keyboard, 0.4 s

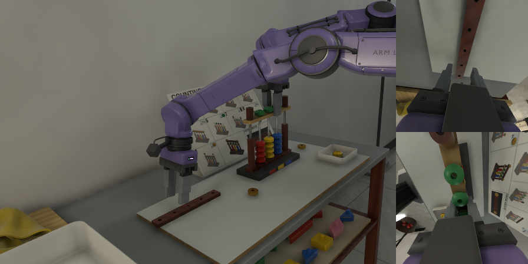R 217 270 1054, 0 100 0, -68 0 73, 27. L -87 399 775, -13 98 -11, 66 0 -75, 46. Base. Camera 466, -2 29 96, 100 8 0

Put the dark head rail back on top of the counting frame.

R> f37 x27 L> f26 x1
